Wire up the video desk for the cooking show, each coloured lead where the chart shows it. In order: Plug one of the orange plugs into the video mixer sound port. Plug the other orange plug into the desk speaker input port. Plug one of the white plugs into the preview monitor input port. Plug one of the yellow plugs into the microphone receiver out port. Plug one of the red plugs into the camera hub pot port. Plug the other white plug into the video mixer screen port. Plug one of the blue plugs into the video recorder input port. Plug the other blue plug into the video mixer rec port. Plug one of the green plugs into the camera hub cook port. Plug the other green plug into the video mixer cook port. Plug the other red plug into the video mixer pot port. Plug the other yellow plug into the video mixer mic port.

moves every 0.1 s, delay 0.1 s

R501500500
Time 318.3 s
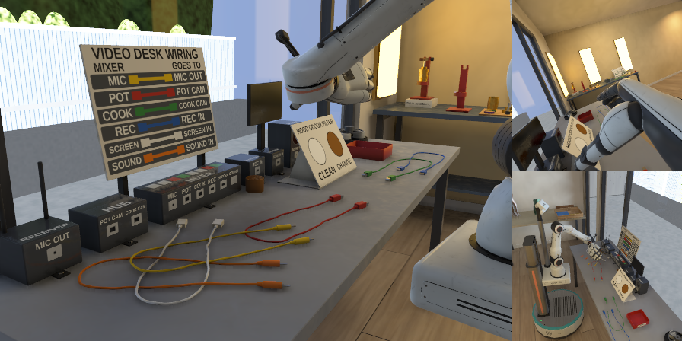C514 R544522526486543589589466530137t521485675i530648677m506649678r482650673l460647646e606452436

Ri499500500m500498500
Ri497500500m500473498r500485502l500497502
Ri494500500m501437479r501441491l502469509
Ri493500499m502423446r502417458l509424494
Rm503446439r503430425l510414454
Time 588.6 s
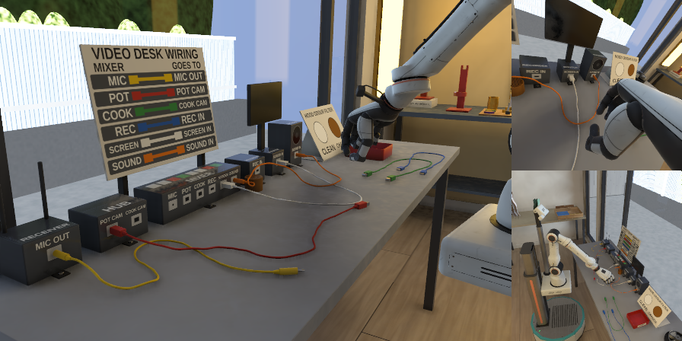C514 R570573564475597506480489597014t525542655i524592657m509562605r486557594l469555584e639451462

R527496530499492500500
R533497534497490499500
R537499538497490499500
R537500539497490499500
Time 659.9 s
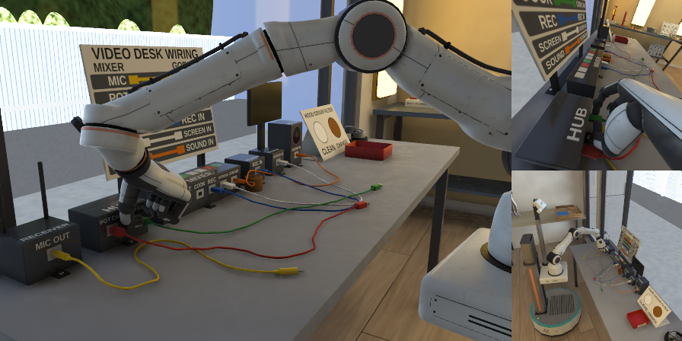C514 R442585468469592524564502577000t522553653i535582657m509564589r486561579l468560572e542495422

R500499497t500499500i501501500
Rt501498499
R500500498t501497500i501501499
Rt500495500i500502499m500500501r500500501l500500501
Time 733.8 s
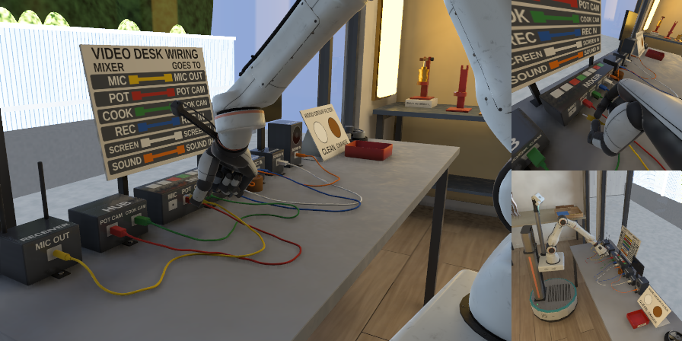C514 R470580487457589512527500596000t525553655i527577657m509564588r486562578l468560571e558460399

R491507500500511492500t501511494i501491495r499500500
R490508500500512490500t502513493i502489493
R489508500501512490500t502515492i502487492l500499501
R489507501501511491500t502517491i502485491
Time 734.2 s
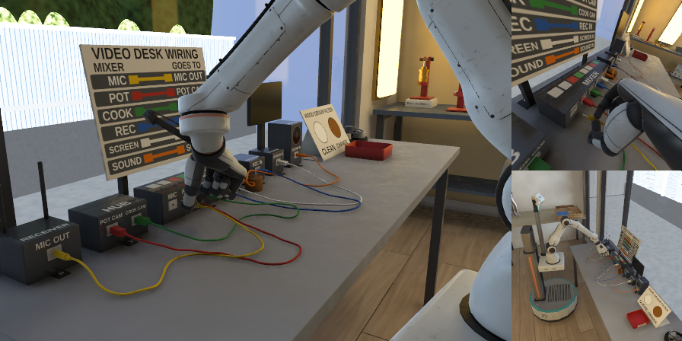C514 R467583487471594518541495591000t525553655i527577657m509564589r485562579l469560571e549465401

R491504502500507494500t502518490i502483490
R492501503500504496500t503520489i504482489
R496500502
Rt502516491i501485491
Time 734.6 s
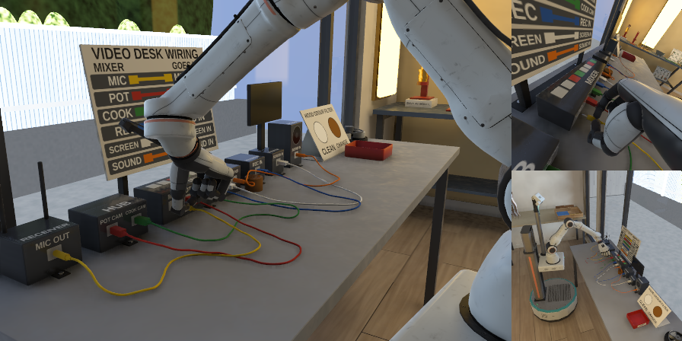C514 R463585489481596521550491586000t525553655i527577657m509564589r485562579l468559572e539472403

hold
Rt502512494i501489494m500500499l501501500
Rt501510495i496491495
Rl501500500
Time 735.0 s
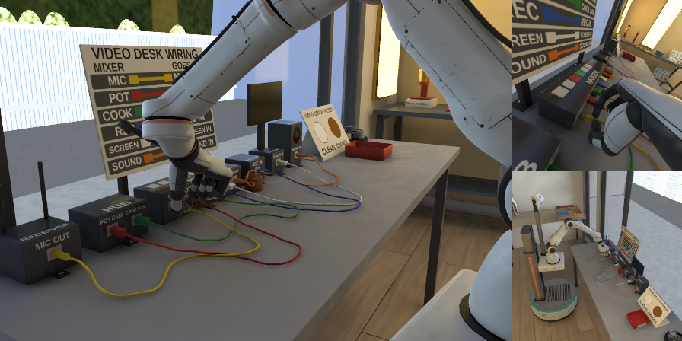C514 R463585488481596521550491586000t525553655i530577657m509564588r485562579l468560572e538472403

Ri499491495m500500501
Rt503510495
hold
hold
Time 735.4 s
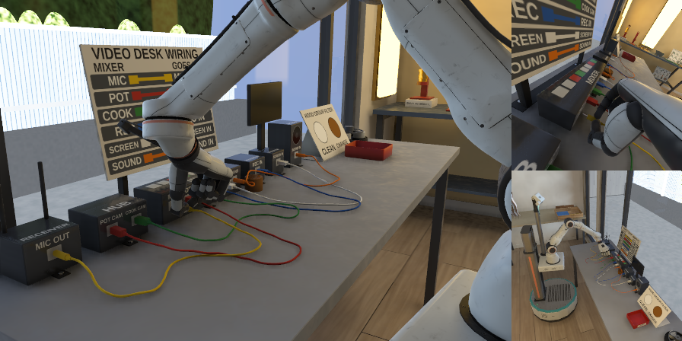C514 R463585489481596521550491586000t525553655i526577657m509564589r485562579l468560572e538472403

R499499502
R498499503
R498499502
R498499501
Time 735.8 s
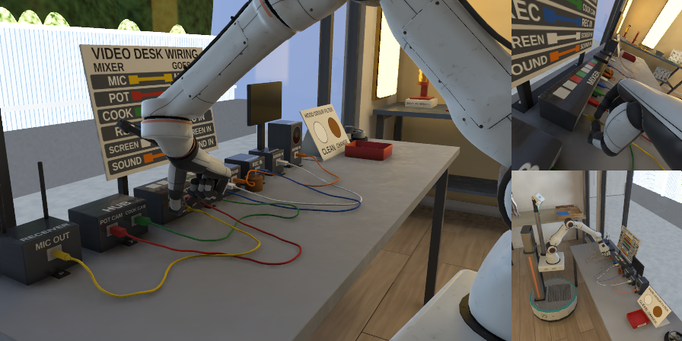C514 R462585489481596521550491586000t525552655i526577657m509564589r485562579l468559572e538473404

R498499501
R498499502
R498499502
R498499502
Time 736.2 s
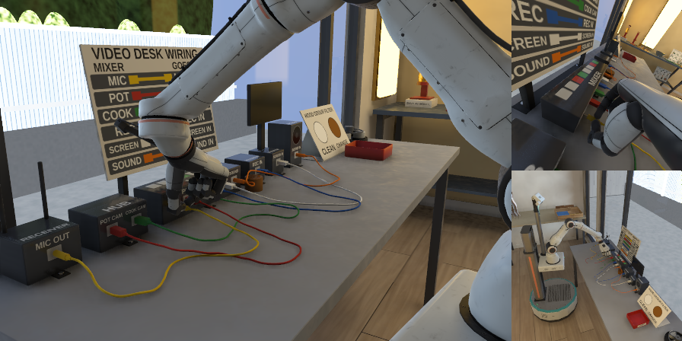C514 R461585490481596521550491586000t525552655i526577657m509564589r485562579l468559572e537474404

Rt503511494
Rt503513493i502489494
Rt503515492i503487493
Rt503517491i503485492
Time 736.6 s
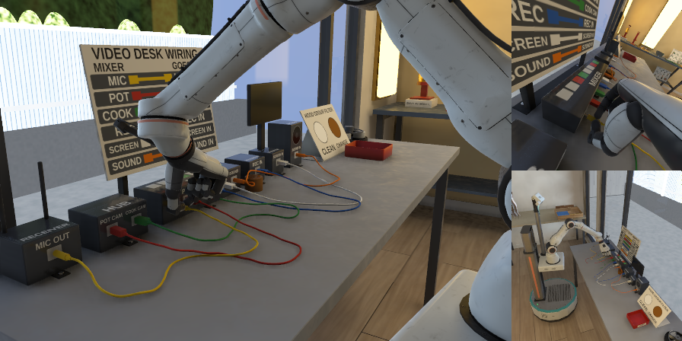C514 R461585490481596521550491586000t525553655i526577657m509564589r485562579l468559572e537474404

Rt504520489i504483489
R498498500500501500500t504520488i503481488
R497499500500503500500t504519490i503483490
R496499501500503500500t505519489i504483489
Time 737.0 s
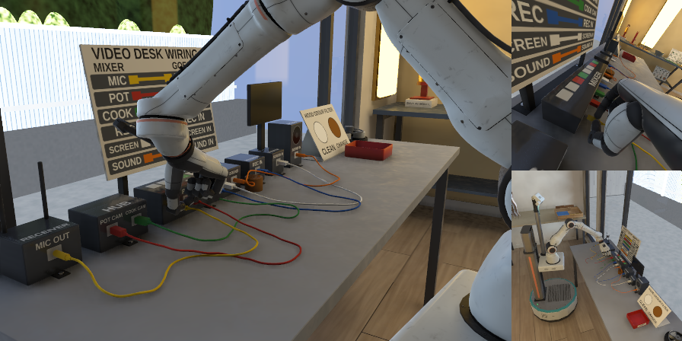C514 R461585490482596521551491585000t524553655i526578657m509564589r485562579l468559572e536474405

R495498502500502500500t503520489i502481488
R494497501500501499500i500480487
R495498502500502499500i504481488
R495498502
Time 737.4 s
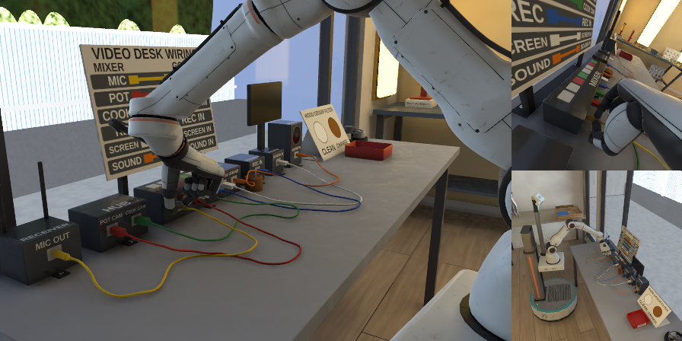C514 R459585491484596521555491583000t524554655i527578658m509565589r485562579l468559572e534476405

R494498503
R493498503
R493498503
R495498503
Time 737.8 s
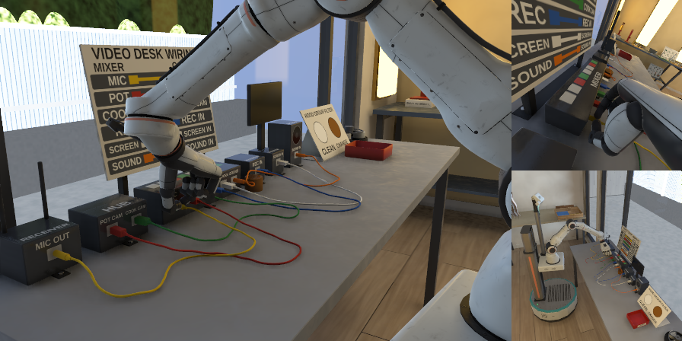C514 R458585492484596521556491583000t523554655i527578658m509565589r485562579l468559572e533478406

R494498503
R492498504
R491498504t504519489i504480487
hold
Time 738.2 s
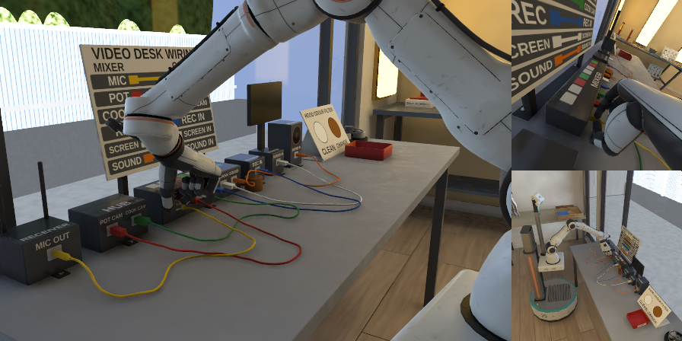C514 R458585492484596521556491583000t522554654i526578658m509565589r485562579l468559572e533478406

hold
hold
R497498501
R500498499
R502498498
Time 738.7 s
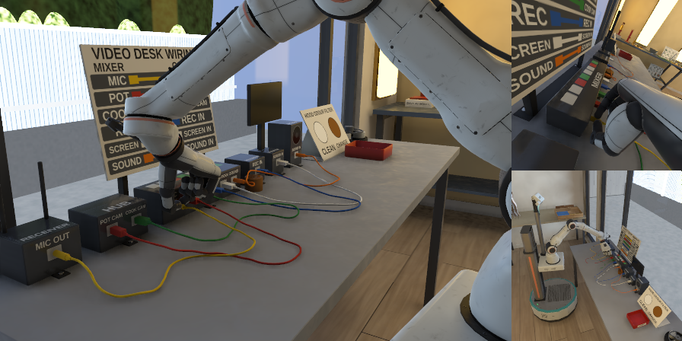C514 R458585492483596522556491583000t521554654i526578658m509565589r485562579l468559572e533478406

R503498497
hold
hold
R502499498
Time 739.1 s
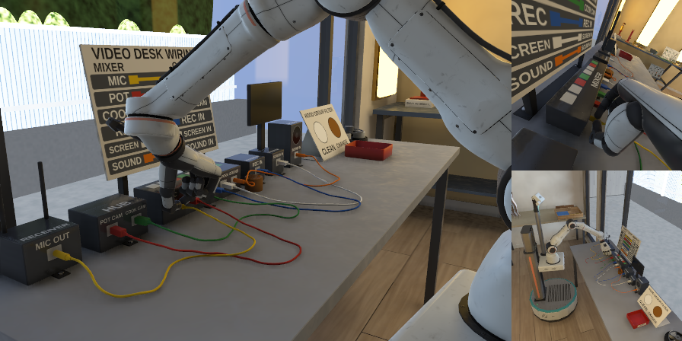C514 R458585492483596521555491583000t522554655i526578658m509565589r485562579l468559572e533477406

hold
Rt503514492i503485491
R501499498t501505497i501495497
Rt500499500i500501500l500500501
R500499498t500499500l500500501
Rt500498500i500502500l501500500
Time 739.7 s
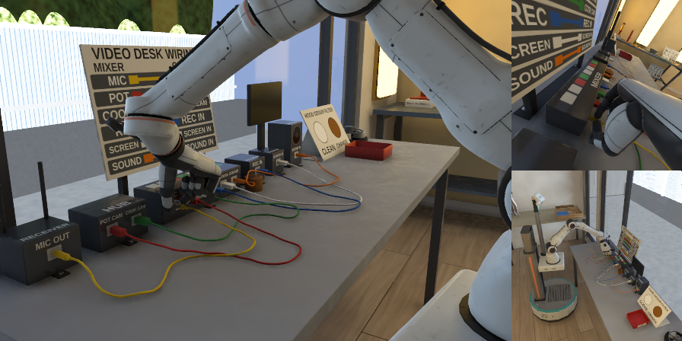C514 R458584492484596521555491583000t522553655i526579658m509565589r485562579l468559572e533477406

Rt500497500i500502500l501500500
R500499499t500494500i499506499m500499502r500499502l501499501
Rt501494500i499508499m500499508l500500504
Rt502496500i499507498m500499508r500499506l501498505
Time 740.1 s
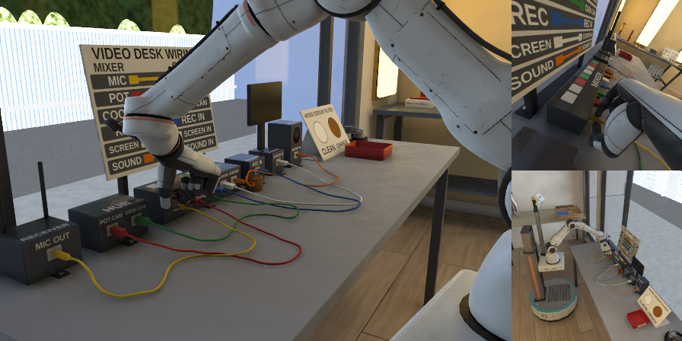C514 R458584491484596521555491583004t522549655i525584657m509564590r485561580l468559573e533478406

Ri500502499m500500509r501497510l502497508
Rt501500500i500499500m500499508l501498505
R501498500t500497500i500501500m500500503r500500505l500501504
R502489499t500495500i499504500m499500503r500500503l500500502
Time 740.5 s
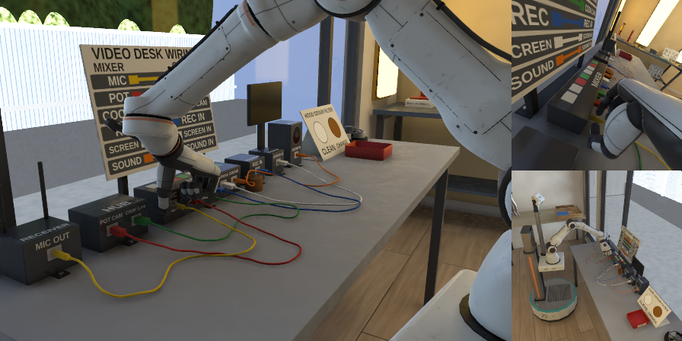C514 R458584491484596521555491583008t524546655i525588657m509562602r486558590l469556580e533478405

R503478498499499500500m499500503l501500502
R505468498498495500500m500500503r500499502
R506462499496490500500m500499502r500499502l501500502
R506460499495486500500l500499502
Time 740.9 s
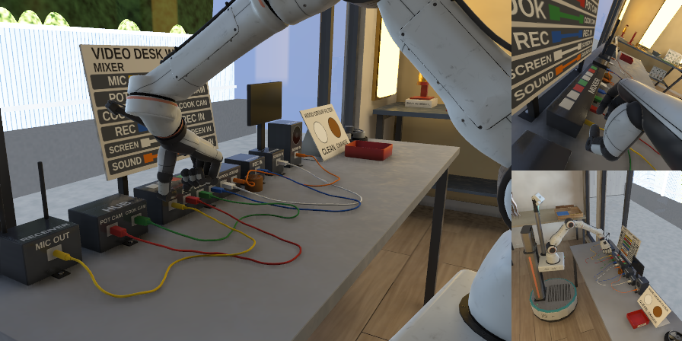C514 R459575490483597519551492586016t524541655i524593657m509562605r486558593l470557583e537473404

R506460499494485500500
R506463499494485499500l500499501
R505465499495486499500
R507467497495487499500l501500500
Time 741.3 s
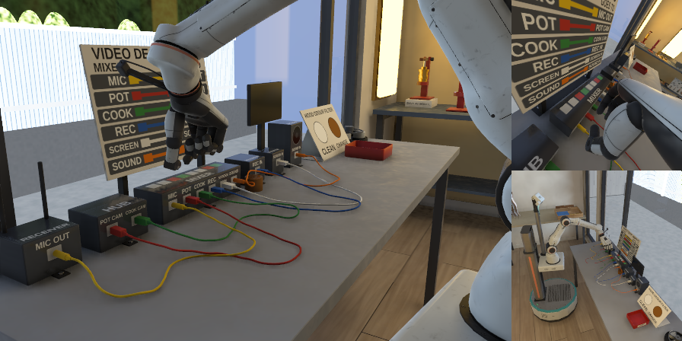C514 R461558489481598507530499595015t524541655i524593657m509562605r486557594l469555585e549465401

R509469495495487499500
R513471493495487498500
R517474491495487498500
R521479488495487498500
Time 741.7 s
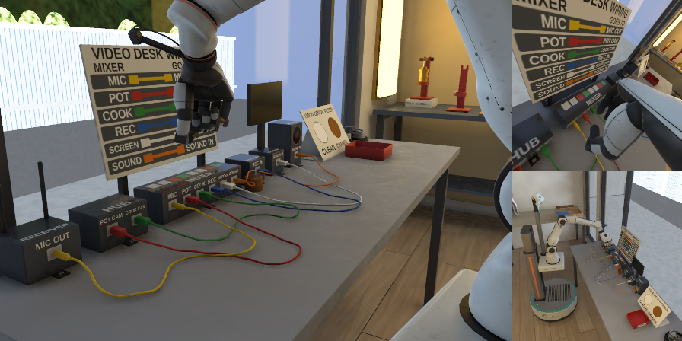C514 R465546486483599496510505599015t524541655i524593657m509562605r486557594l470555585e558460398

R524484485495486497500
R527489483495486496500
R528493482494486496500
R529496482494486496500
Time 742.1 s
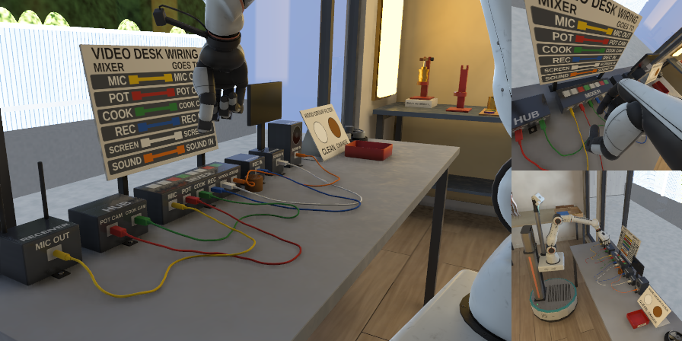C514 R476540479490599487490512599015t524541655i524593657m509562605r486557594l470555585e568455393

R527498483494486496500
R519499487495488496500
R511500492496491496500
R504500497498495498500
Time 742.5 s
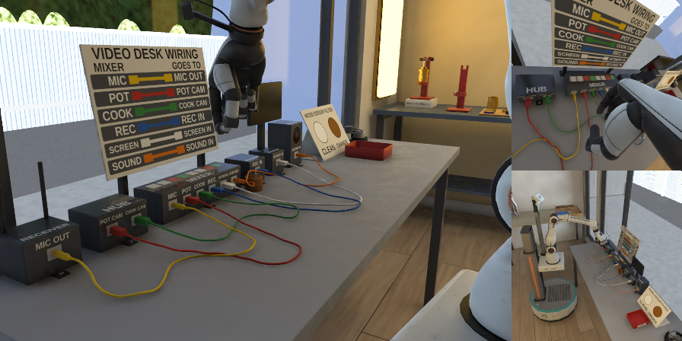C514 R486539472499598479472520594015t524541655i524593657m509562605r486557594l470555585e575453388

hold
R501499500
hold
hold
B501497500
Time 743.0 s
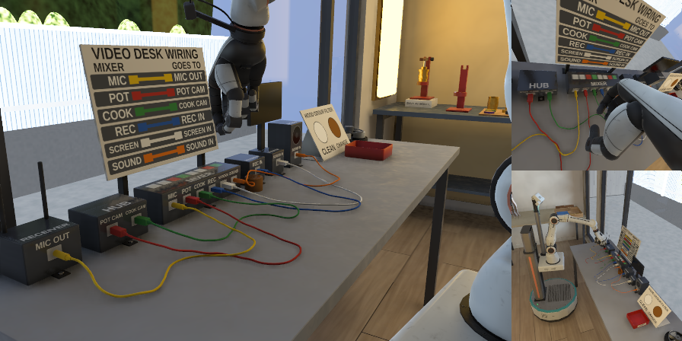C514 R486539471500598478469521593015t524541655i524593657m509562605r486557594l470555585e575453388

B502493500
B503487500
B504482500
B506477500
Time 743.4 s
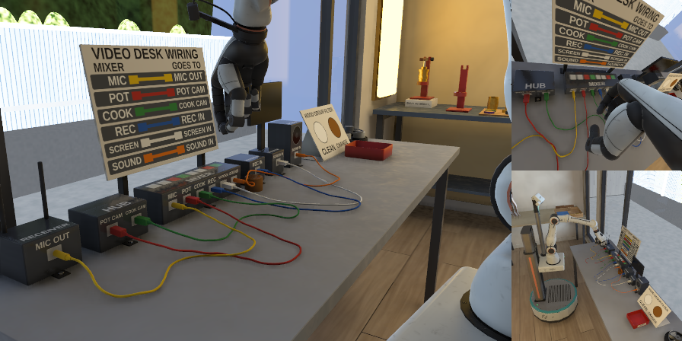C514 R488539475501598478469521593015t524541655i524593657m509562605r486557594l470555585e577453391

B508472500
B509468500
B509463501
B510459501
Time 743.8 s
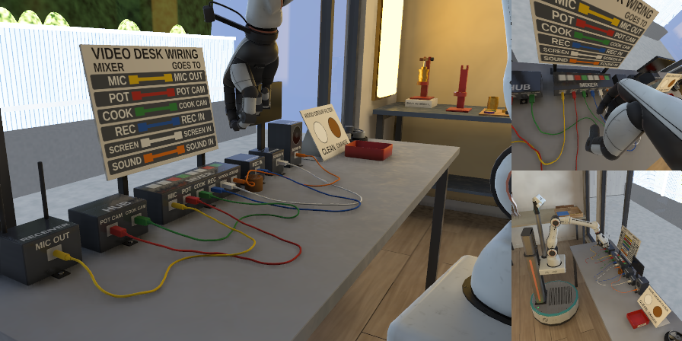C514 R494539487501598478469521593015t524541655i524593657m509562605r486557594l470555585e582453402

B512454500
B513450500
B514447500
B515444501
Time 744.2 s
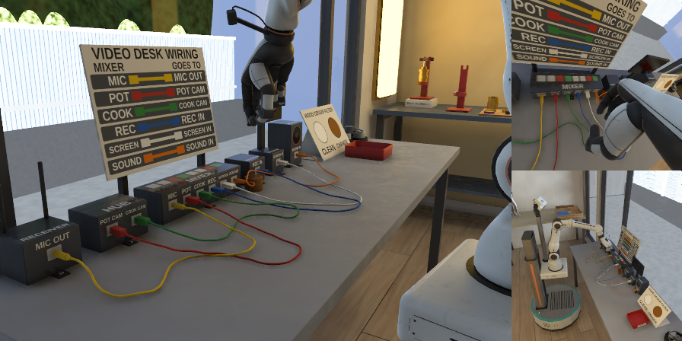C514 R504540505501598478469521593015t524541655i524593657m509562605r486557594l470555585e592453420

B516440501
B516437500
B517435500
B518433501
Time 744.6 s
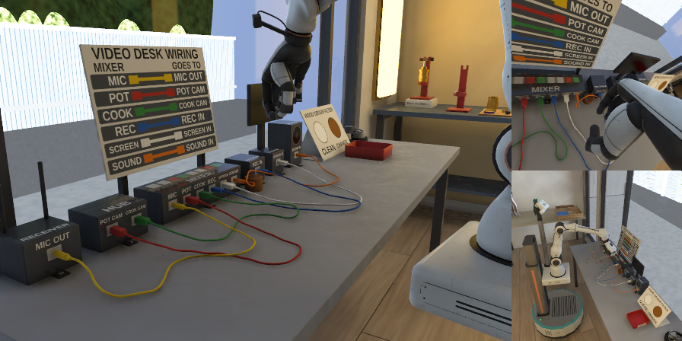C514 R517539529501598478469521593015t524541655i524593657m509562605r486557594l470555585e604453443

B518431501
B518430500
B518429500
B519429501
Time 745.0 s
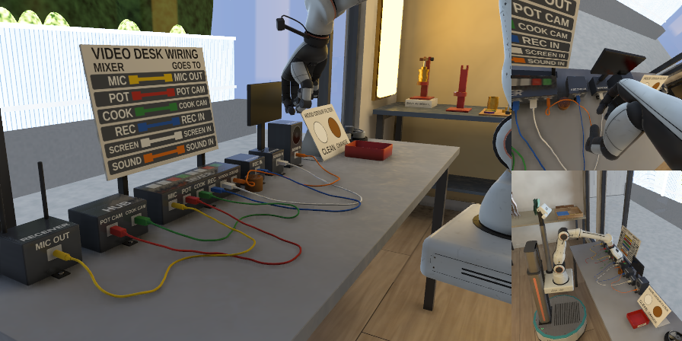C514 R531539557501598478469521593015t524541655i524593657m509562605r486557594l470555585e618453471

B519428501
B519428500
B518429500
B518430501
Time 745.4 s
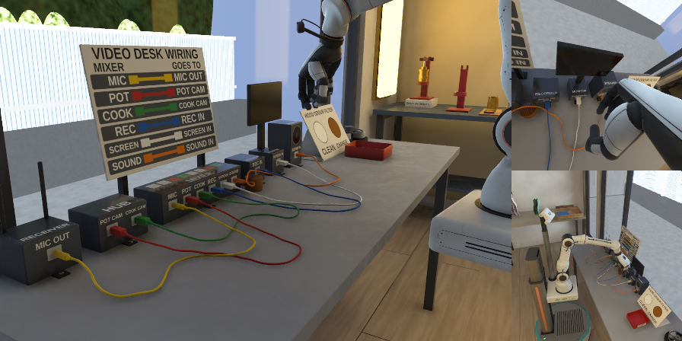C514 R546539586501598478469521593015t524541655i524593657m509562605r486557594l470555585e633453500

B518431501
B518432500
B517435500
B517437501
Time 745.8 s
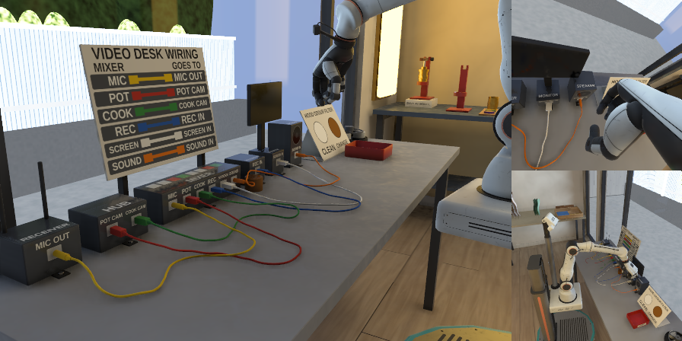C514 R560539613501598478469521593015t524541655i524593657m509562605r486557594l470555585e648453527

B516440501
B515443500
R501499499 B514446500
B513449500
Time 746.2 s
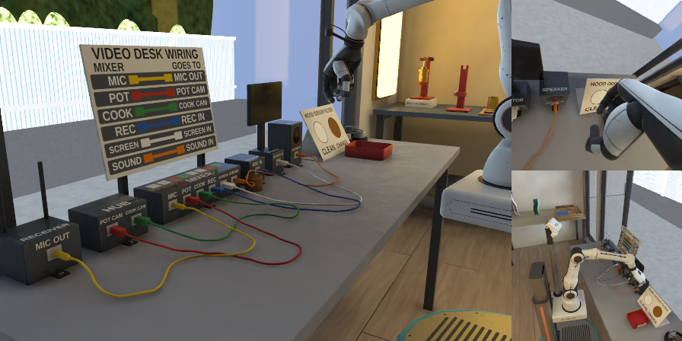C514 R572539636501598478469521593015t524541655i524593657m509562605r486557594l470555585e660453552

B512454501
B511458501
B510462500
B509466500
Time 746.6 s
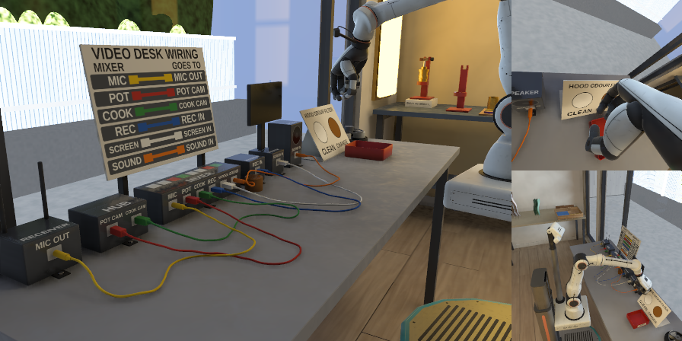C514 R580539652501598478468521592015t524541655i524593657m509562605r486557594l470555585e670453570

B507471500
B506476500
B505481500
B504487500
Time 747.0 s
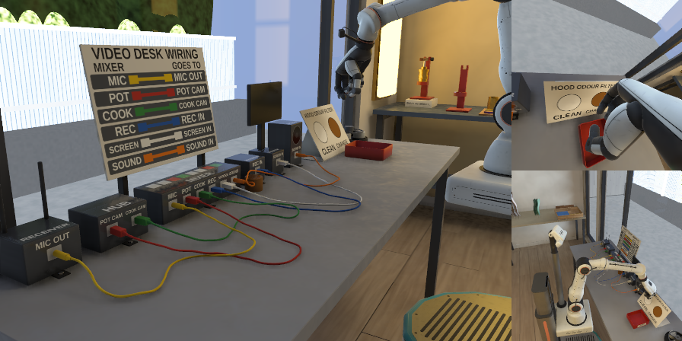C514 R587539665501598478468521592015t524541655i524593657m509562605r486557594l470555585e676453582

B502492500
hold
hold
hold
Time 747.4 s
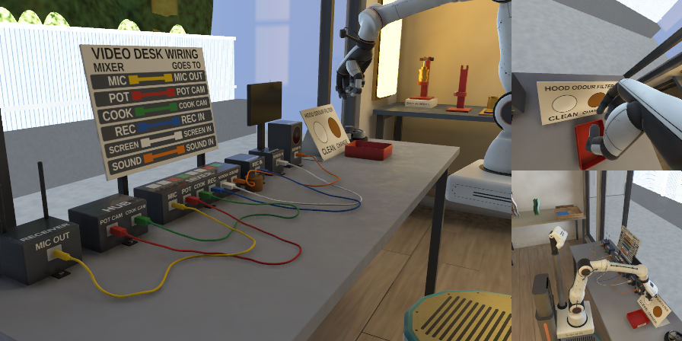C514 R588539668501598478468521592015t524541655i524593657m509562605r486557594l470555585e678453586

hold
hold
R493500507
R485500514500499500500
R480501519498494498500
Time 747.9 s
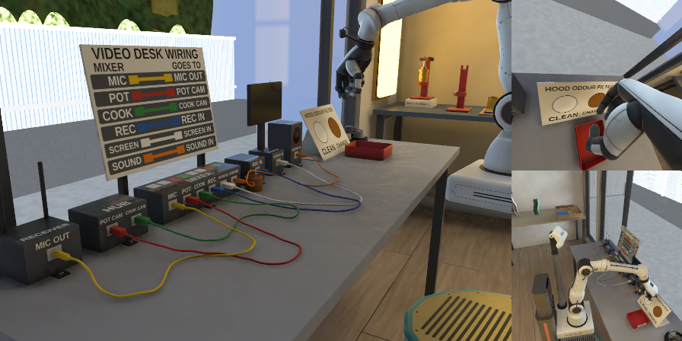C514 R587539669501598478468521593015t524541655i524593657m509562605r486557594l470555585e677453587

R477500521497490498500
R478500521496487497500
R480500519496485497500
R480500519496485496500
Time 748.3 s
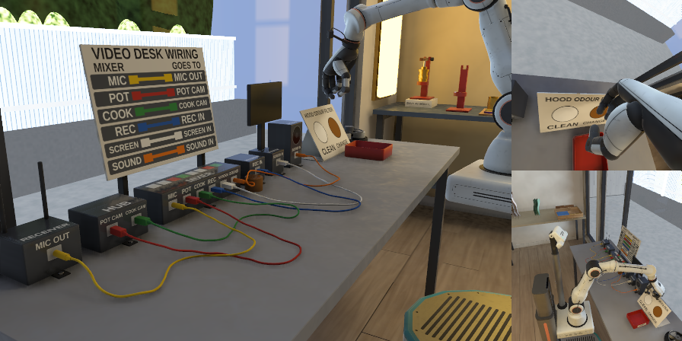C514 R577539677508596475457527586015t524541655i524593657m509562605r486557594l470555585e665459598

R480500518496485496500
R480500517497485497500
R482501516497486497500
R484502514497487497500
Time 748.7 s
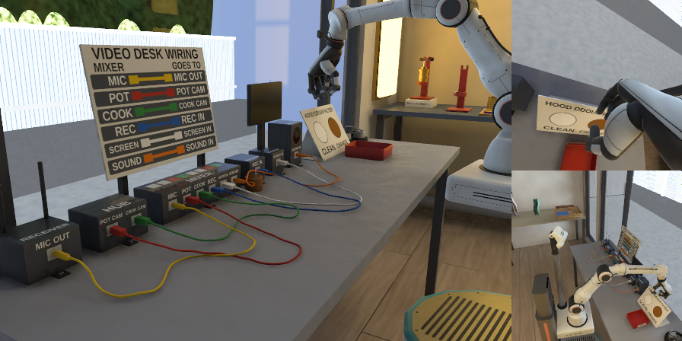C514 R569539686521594473441535573015t524541655i524593657m509562605r486557594l470555585e653469611

R485503513497489498500
R487504512498492499500
R490507510499494499500
R493511507
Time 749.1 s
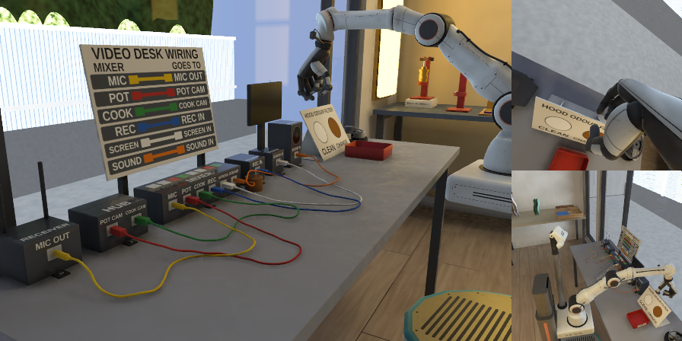C514 R562541692530592473431540560015t524541655i524593657m509562605r486557594l470555585e642484622

R495514504
R498509502
hold
hold
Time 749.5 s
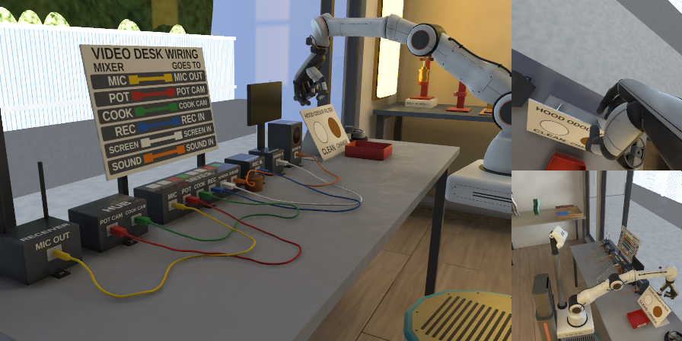C514 R560546694531591474430541558015t524541655i524593657m509562605r486557594l470555585e639490625

hold
R502502496
R503506493
R504510490
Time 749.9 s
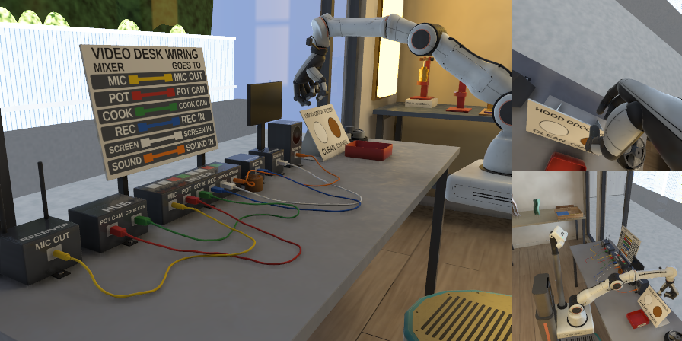C514 R560546694531591474430541558015t524541655i524593657m509562605r486557594l470555585e640488624

R506514490
R508514492
R508512494
R506510496
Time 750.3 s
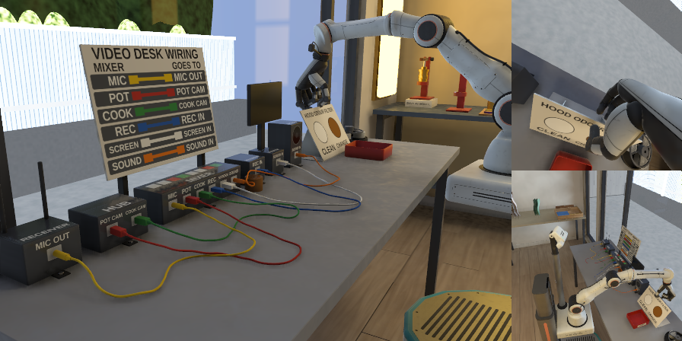C514 R562552690531591474430541558015t524541655i524593657m509562605r486557594l470555585e643482620

R504507497500499500500
R503503499
hold
hold
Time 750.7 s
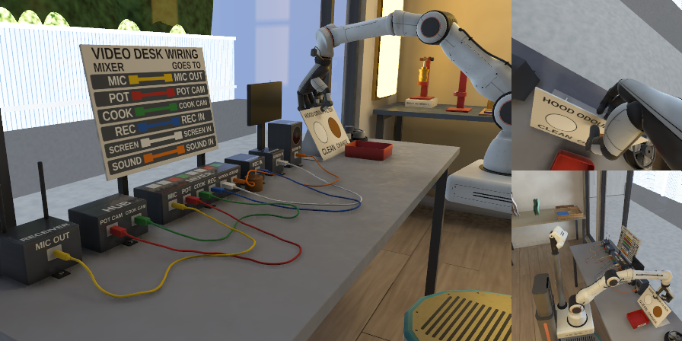C514 R564555689531591474429541558015t524541655i524593657m509562605r486557594l470555585e644480619

hold
Rt500505500i500495500
hold
Ri500495500
Rt500502500i501495500
Rt500502500i501495500
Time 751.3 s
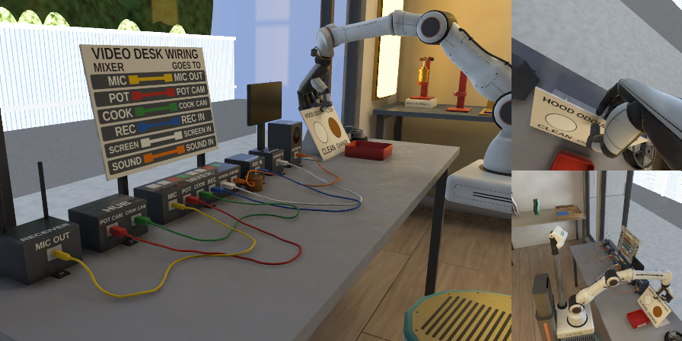C514 R564556689532591474429541558009t524545655i525589657m509561605r486557594l470555585e644480619

Rt500502500i501495500
Rt500503500i500494500
Rt500503500i500495500
Rt500504500i500494500
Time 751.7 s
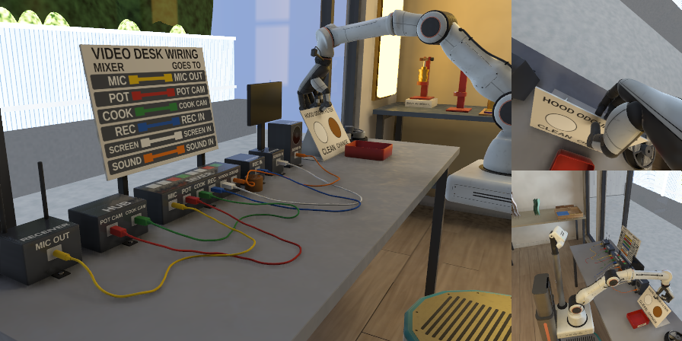C514 R564556689532591474429541558003t524548655i526583657m509561605r486557594l470555585e644480619

Rt500504500i501494500
Rt500504500i501494499
Rt500504500
Rt500501498i500498498r500500499
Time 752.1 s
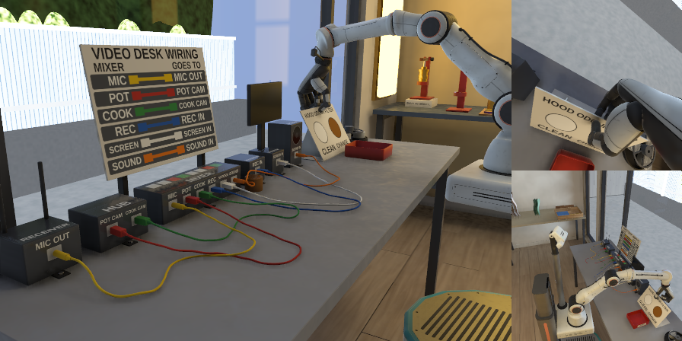C514 R564555689531591474429541558000t524552655i526576657m509561605r486557594l470555585e644480619

Rt501507496i501493496m500500497r500500497l500500497
Rt502514492i503487491m500500495r500500496l501500496
Rt503518491i504484490r500500496
R501499499i503485490m500500495r500500496l501501496
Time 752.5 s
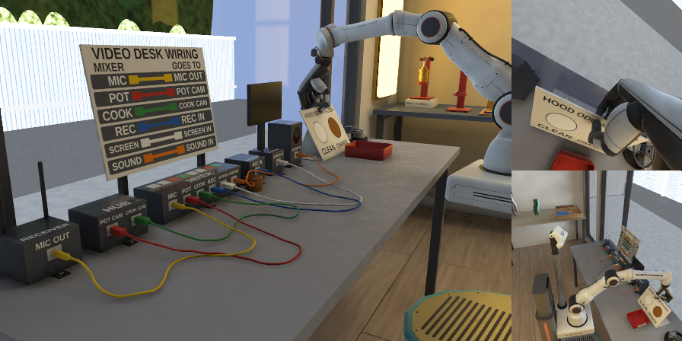C514 R564556689531591474429541558000t524554654i527573655m509561601r486557591l470556581e644480619

Rt503518491i504483490m500500496r500500496
Rm500500496r500500496l501501497
Rm500500496r500501496l500501497
R501497499m500500496r500501496l500501497
